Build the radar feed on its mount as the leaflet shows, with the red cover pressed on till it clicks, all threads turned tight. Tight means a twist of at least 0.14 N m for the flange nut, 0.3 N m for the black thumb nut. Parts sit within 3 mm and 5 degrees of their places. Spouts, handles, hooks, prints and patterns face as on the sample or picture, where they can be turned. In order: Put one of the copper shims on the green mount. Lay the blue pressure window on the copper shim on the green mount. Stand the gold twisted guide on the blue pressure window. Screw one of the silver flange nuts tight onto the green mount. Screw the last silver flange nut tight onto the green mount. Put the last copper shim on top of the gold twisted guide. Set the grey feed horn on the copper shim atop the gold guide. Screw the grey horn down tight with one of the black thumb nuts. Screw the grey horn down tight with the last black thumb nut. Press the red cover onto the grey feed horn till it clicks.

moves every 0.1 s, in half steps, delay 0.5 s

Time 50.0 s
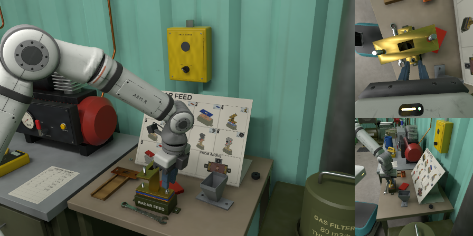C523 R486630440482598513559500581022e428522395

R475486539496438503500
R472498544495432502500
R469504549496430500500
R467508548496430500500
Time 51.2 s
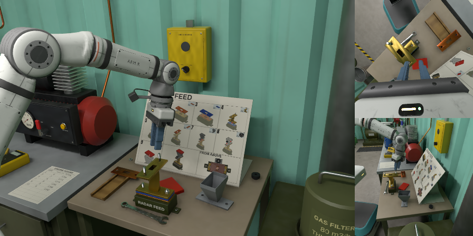C523 R476610460482597482451507587026e422524408

R473510551496432500500
R474512552496430500500
R474512554497430501500
R472510553496430503500
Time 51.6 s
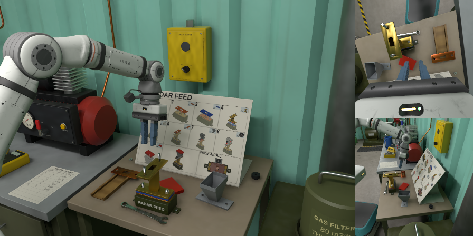C523 R470613471493596473414508551026e419527417

R474510554495430502500
R474510554496430500500
R473512556497432501500
R471512555497432501500
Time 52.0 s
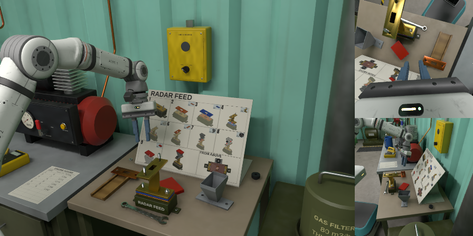C523 R464615482508595470400508501026e414529424

R470512556496430500500
R470514556496430500500
R470520556497430501500
R470530556496430503500
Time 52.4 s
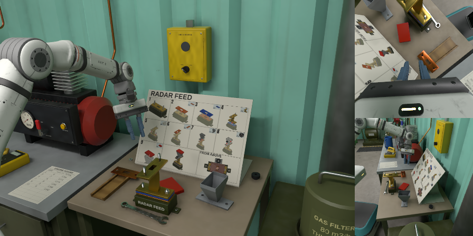C523 R458618494521594474413506451026e408531429

R472546553497436501500
R476564549497444501500
R482576534497460501500
R490584519500476500500
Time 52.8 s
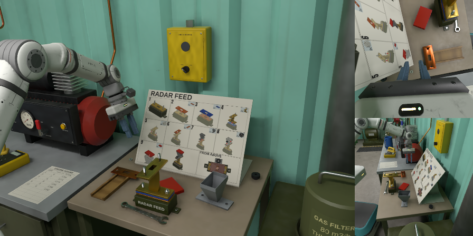C523 R452621506531594485449503414026e403533433

R496578507
R499562502
R500536500
R500512500500500500500
